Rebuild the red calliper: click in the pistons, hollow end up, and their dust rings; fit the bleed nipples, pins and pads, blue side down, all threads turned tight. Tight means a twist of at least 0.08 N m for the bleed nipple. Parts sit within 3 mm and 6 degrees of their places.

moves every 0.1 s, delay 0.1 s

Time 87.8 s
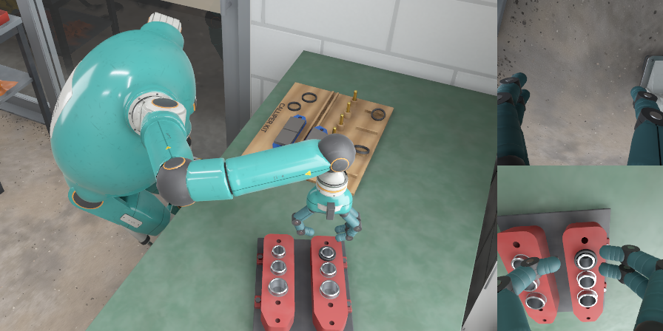C543 R535713432500600500600500493043t500469629i512529631m488529630e462673429 L432893650501600500506500400126t500575645i512426647m488426647e409765666

R477494564501504500500
R477496565501504500500
R478498564501504501500
R478500565501503501500
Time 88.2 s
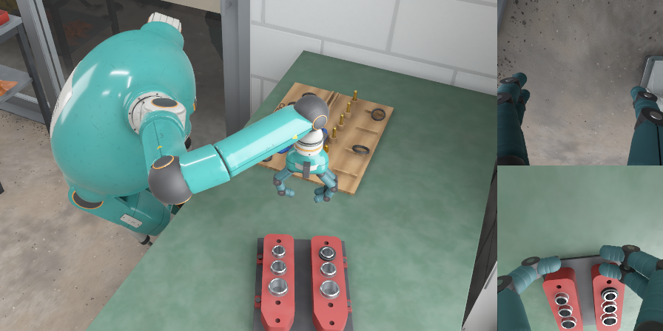C543 R525711458501600499599499487043t500469630i512530631m488529630e460671429 L432893650501600500506500400126t500575645i512426647m488426647e409765666

R478502565502503501500
R477503566502504500500e528497511
R478505565501504500500
R477506567501504500500
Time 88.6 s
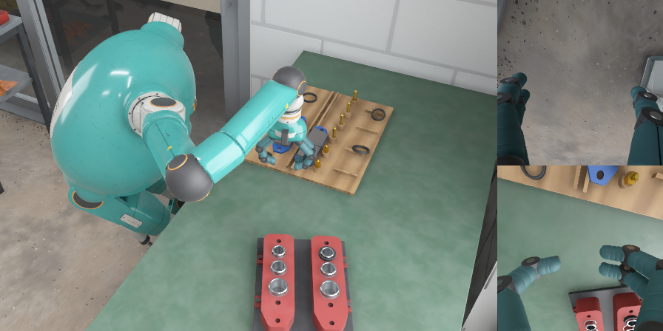C543 R516712485500600499598500482043t500469630i512530631m488529630e469672431 L432893650501600500506500400126t500575645i512426647m488426647e409765666

R478508561501503501500
R484510544501502501500
R490512528
R496509513501501501500
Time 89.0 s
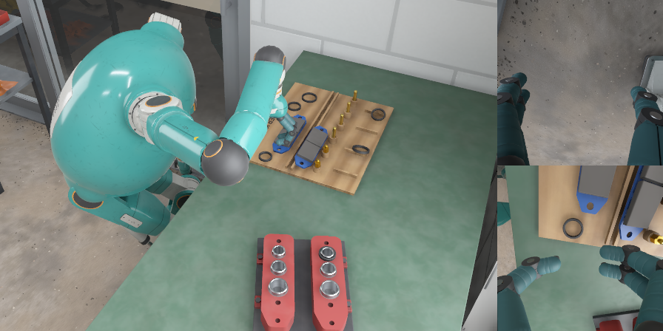C543 R508715509500600499597499478043t500469630i512530631m488529630e486670440 L432893650501600500506500400126t500575645i512426647m488426647e409765666

R499503504
hold
hold
R500509500
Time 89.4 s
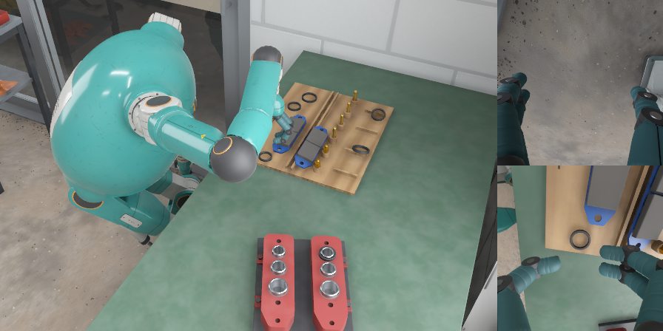C543 R507717513500600499597500477043t500469630i512530631m488529630e489670442 L432893650501600500506500400126t500575645i512426647m488426647e409765666

R500518500501500499500
R500524499
R500526499
R500524500e499503498
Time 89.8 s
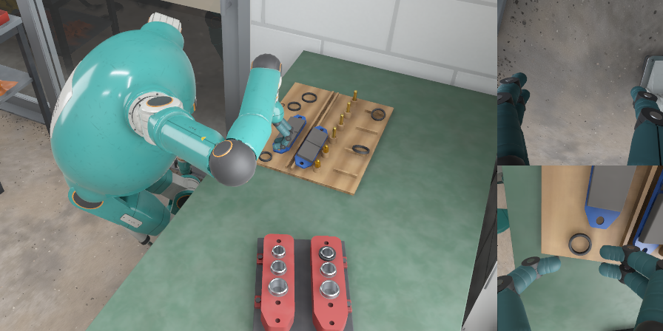C543 R507723513500600500597500477043t500469630i512530631m488529630e488672441 L432893650501600500506500400126t500575645i512426647m488426647e409765666

R500519500e499501499
R500513500e500503499
R500508500
hold
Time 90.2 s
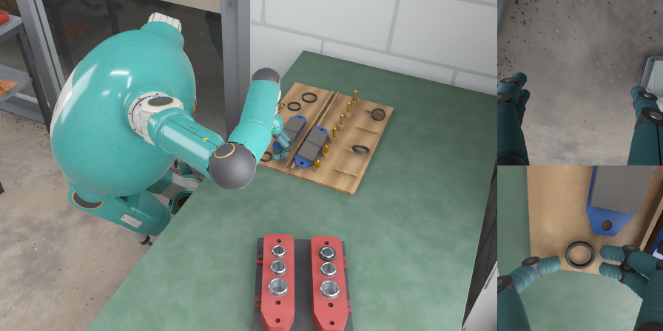C543 R507732513500600500597500477043t500469630i512530631m488529630e488674440 L432893650501600500506500400126t500575645i512426647m488426647e409765666

R500501500
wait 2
Rt500505500i500496500m500496500
Rt500506500i500495500m500495500
Ri500495500m500495500
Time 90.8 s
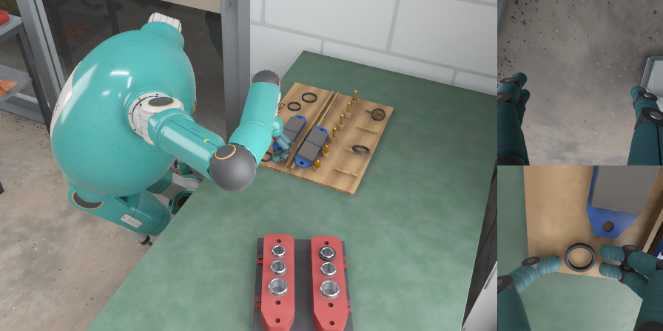C543 R507733513500600500597500477041t500470630i512529631m488529630e488674440 L432893650501600500506500400126t500575645i512426647m488426647e409765666

Rt500503500i500495500m500495500
Rt500502500i500495500m500495500
Rt500502500i500495500m500495500
Rt500498500i500500499m500495500
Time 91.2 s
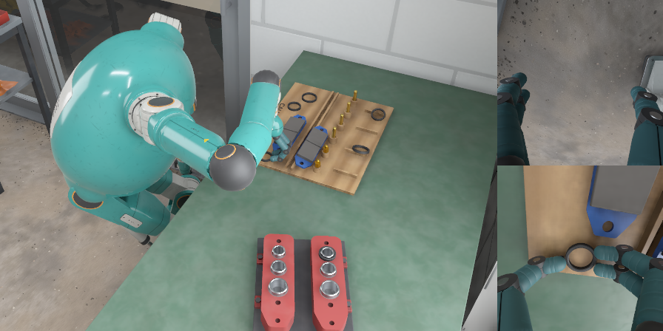C543 R507733513500600500597500477030t500475630i512523631m488522630e488674440 L432893650501600500506500400126t500575645i512426647m488426647e409765666

Rt500500499i500499499m500500499
Rt500502498i500498499m500499499
Rt500502499i500499500m500500499
Rt500502500i500498500m500499500
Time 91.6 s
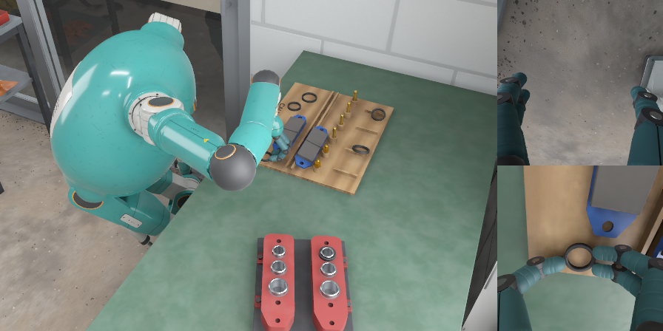C543 R507733513500600500597500477029t500475629i512522630m488521630e488674440 L432893650501600500506500400126t500575645i512426647m488426647e409765666

hold
hold
R501493498
R501485493i500497499
R501477478500499500500
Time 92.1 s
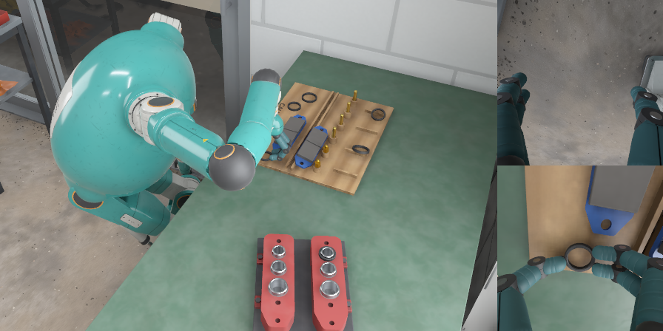C543 R507730512500600500597500477029t500475629i512521631m488521631e488674440 L432893650501600500506500400126t500575645i512426647m488426647e409765666

R502473460500498500500
R504469445500497500500
R504468436499496500500t500503499m500498499
R504474432499496500500
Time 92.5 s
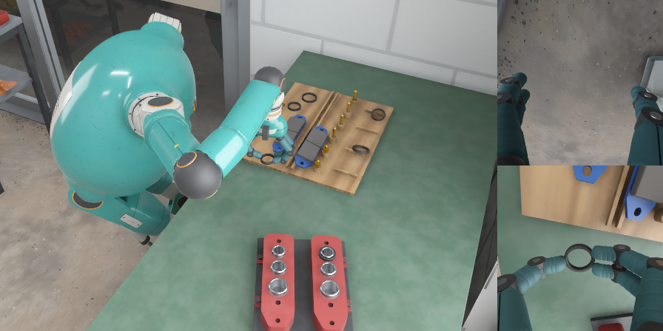C543 R508718493501600501598500480028t500475630i512521630m488521631e471672432 L432893650501600500506500400126t500575645i512426647m488426647e409765666

R504482431499496500500m500497499
R504492431499496500500i500497499e457504493
R504499432499496500500
R505503432499496500500
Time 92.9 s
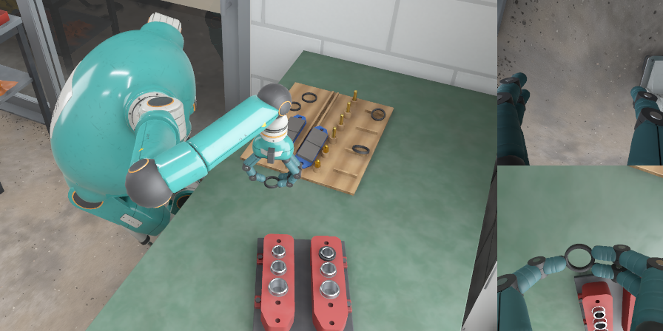C543 R509712464500600501599500486028t500475630i512521630m488521630e449672427 L432893650501600500506500400126t500575645i512426647m488426647e409765666

R505505432498496501500
R504507434498496501500
R504509438499496500500e493502500
R503512453499497500500e497503499
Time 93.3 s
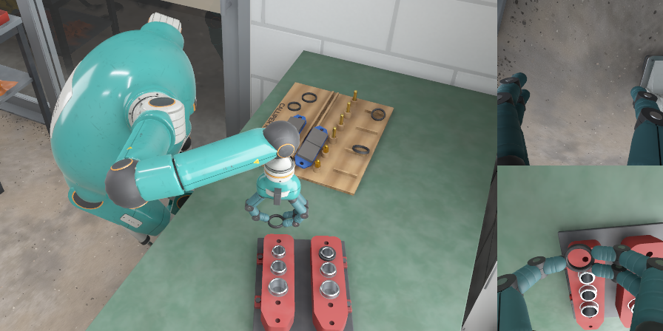C543 R510713439499600501600501490028t500475630i512521630m488521630e439672427 L432893650501600500506500400126t500575645i512426647m488426647e409765666

R503513471499498500500
R502509487
R501504496
hold
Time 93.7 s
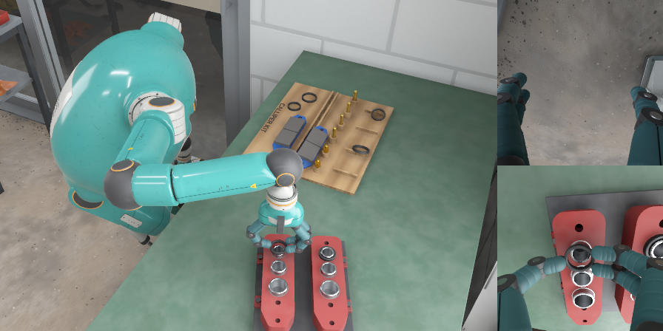C543 R511718425499600501600501494028t500475630i512521630m488521630e438673427 L432893650501600500506500400126t500575645i512426647m488426647e409765666

hold
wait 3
R501502501
R502504502
R501505501
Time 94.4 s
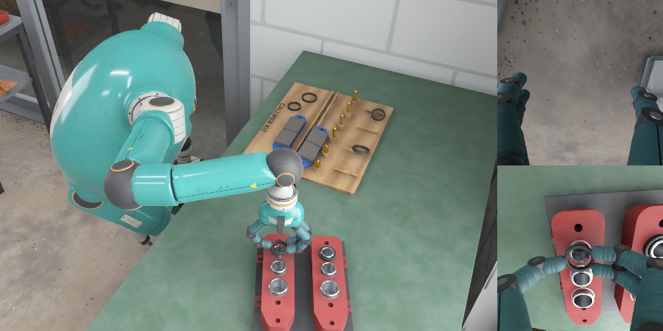C543 R511718425500600500600500494028t500475630i512521630m488521630e438673427 L432893650501600500506500400126t500575645i512426647m488426647e409765666

R500505500
R500505500
R500504500
hold
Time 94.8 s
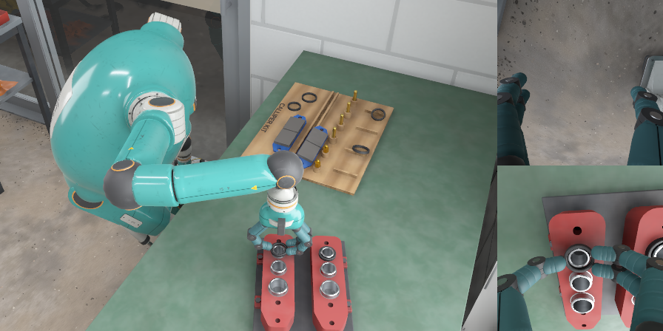C543 R512720425500600500600500494028t500475630i512520630m488521630e438673427 L432893650501600500506500400126t500575645i512426647m488426647e409765666

hold
hold
R500500500500498500500t500509496i500494497m500493497
Rt500516492i500488494m500488494
Rt500523487i500482491m500482491
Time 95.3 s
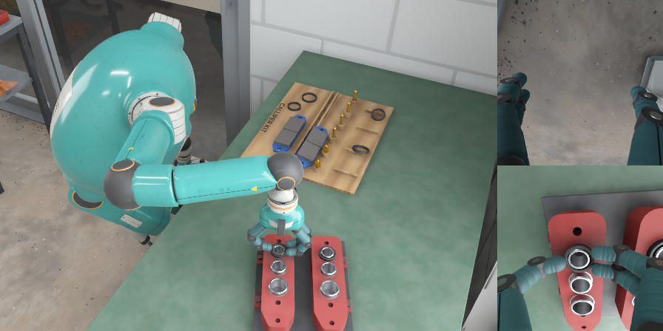C543 R512721425500600500600500495028t500475630i512520630m488521630e438673427 L432893650501600500506500400126t500575645i512426647m488426647e409765666

R500501500499502499500
R500507500t500524485i500481490m500481490
R500512500m500481491
R500515500
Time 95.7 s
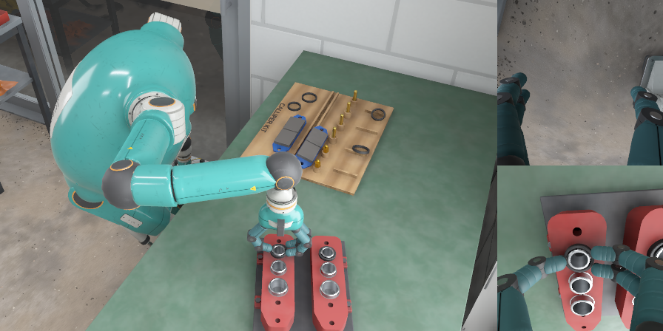C543 R512721425501600499600499494028t500475631i512520630m488520630e437673427 L432893650501600500506500400126t500575645i512426647m488426647e409765666

R500517500
R501517500
R501516500t500523488i500480491m500480490
hold
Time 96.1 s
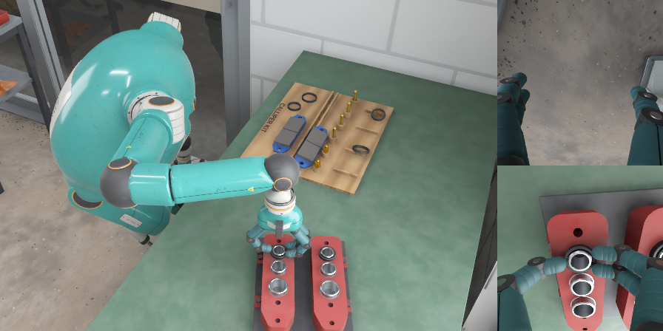C543 R511722425502600499600498493028t500475628i512521630m488521630e437673427 L432894650501600500506499400126t500575645i512426647m488426647e409765666

hold
R501512500t500512495i500489496m500489496
R501508500t500500501i500499500m500499500
R501504500t500499500i500501500m500501500
R501499500t500497500i500503500m500503500
R501492500t500496500i500505500m500505500
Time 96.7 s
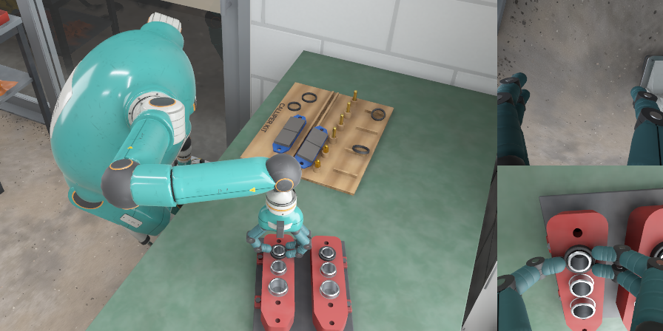C543 R511722425500600499600499494029t500475628i512521630m488521630e437673427 L432893650501600500506500400126t500575645i512426647m488426647e409765666

R501485501t500492501i500509500m500509500
R501482502t500494502i500509501m500509501
R503482506500501500500
R511487518500504500500e515502499
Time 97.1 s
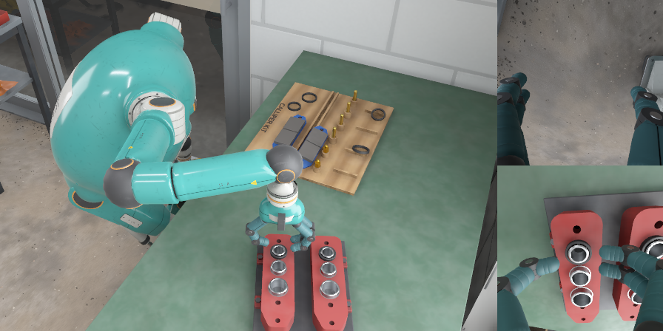C543 R512716426501600499600499494046t500467629i512530631m488530631e438672427 L432893650501600500506500400126t500575645i512426647m488426647e409765666

R520492531501507500500e525502499
R528495543500509500500e534500501
R533495550500511500500
R534495554500511500500
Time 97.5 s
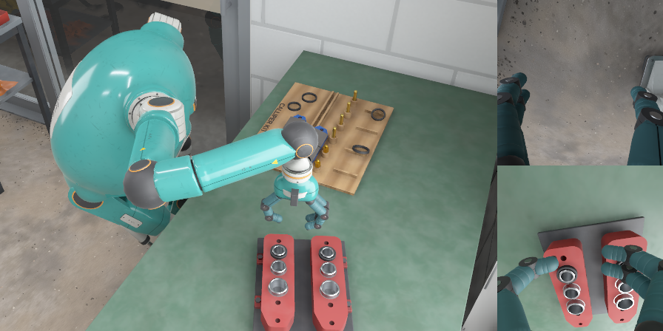C543 R521713440501600499598499483048t500466630i512532631m488532631e448672427 L432893650501600500506500400126t500575645i512426647m488426647e409765666

R535495555501512500500
R535497555501512500500
R534498554500512500500
R534499554500512500500e549499523
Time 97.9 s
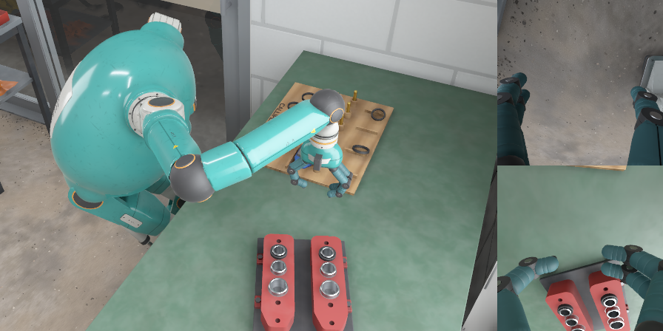C543 R536711463500600499594500466048t500466630i512532631m488532631e469673431 L432893650501600500506500400126t500575645i512426647m488426647e409765666

R534500554500512499500
R534501554500511499500
R534503554501511499500
R535504553501512499500
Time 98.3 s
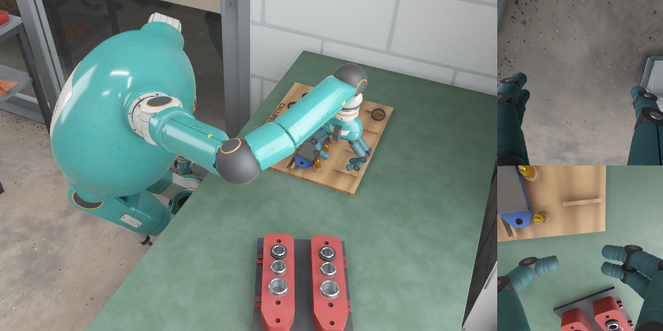C543 R551711486500600499587500450048t500466630i512532631m488532631e491673443 L432893650501600500506500400126t500575645i512426647m488426647e409765666

R534505553500512500500
R532506552500511500500e535498546
R530507548500510499500
R523509536500508499500
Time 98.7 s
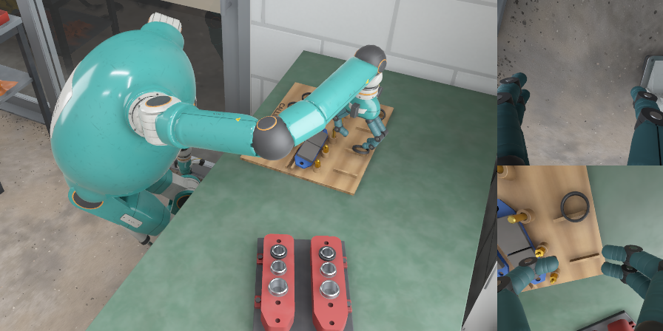C543 R566713509499600500577500436048t500466630i512532631m488532631e509673462 L432893650501600500506500400126t500575645i512426647m488426647e409765666

R515512523500505499500
R507508510
hold
hold
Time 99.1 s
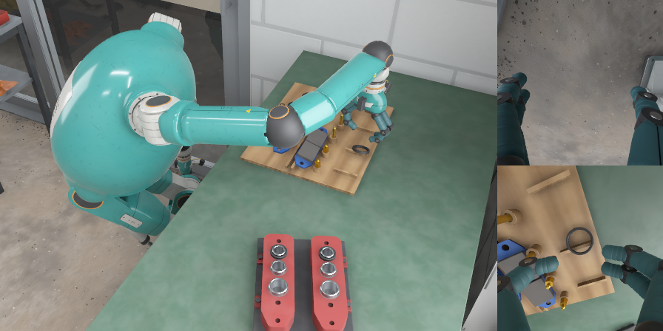C543 R572717517500600499573500431048t500466630i512532631m488532631e515674472 L432893650501600500506500400126t500575645i512426647m488426647e409765666

hold
hold
R502507505491500504500
R504515509482500508500
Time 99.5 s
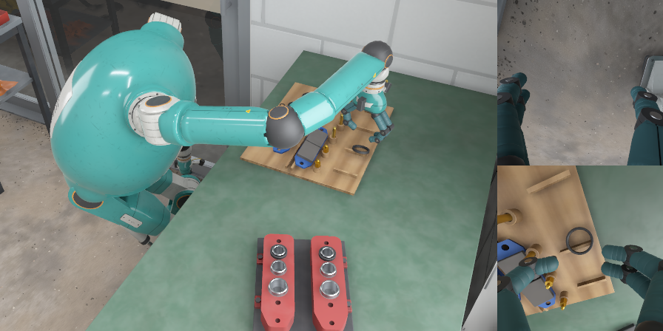C543 R572717517500600498573499431048t500466630i512532631m488532631e515674472 L432893650501600500506500400126t500575645i512426647m488426647e409765666

R503521509478500510500e516498552
R501523502478500510500e509498546
R499520497486500506500e505500527
R498517495e501501504
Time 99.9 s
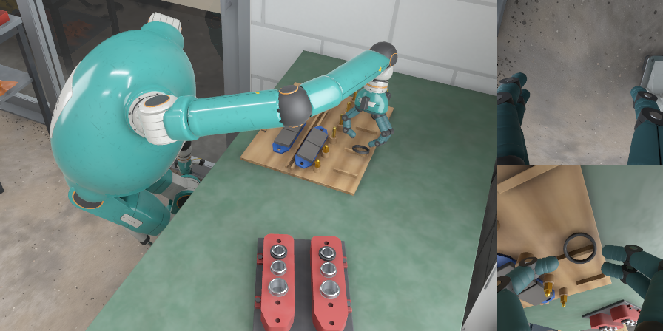C543 R572726519485594469574489433048t500466630i512532631m488532631e521674491 L432893650501600500506500400126t500575645i512426647m488426647e409765666

R498512495
R499507498
hold
R500501500
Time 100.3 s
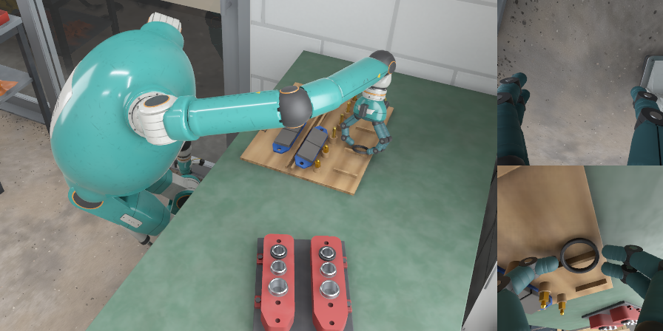C543 R572731517485593467574489433048t500466630i512532631m488532631e521675492 L432893650501600500506500400126t500575645i512426647m488426647e409765666

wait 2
Rt500504500i500496500m500496500
Rt500505500i500495500
Rm500496499
Rt500506499i500495499m500494499
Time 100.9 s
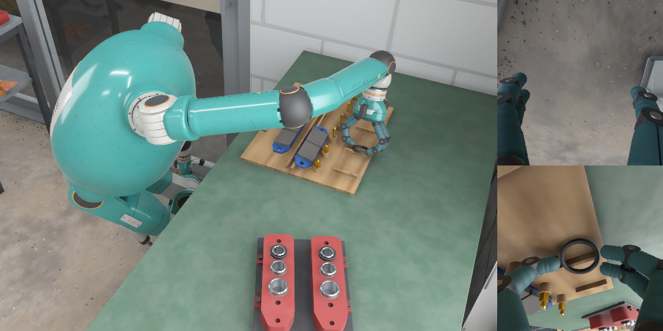C543 R572731517485593467574489433045t500468630i512530631m488531631e521675491 L432893650501600500506500400126t500575645i512426647m488426647e409765666

Ri500495500
Rt500500499i500499500m500498500
Rt500501499i500498499m500498499
Rt500503499
Ri500497499m500498499
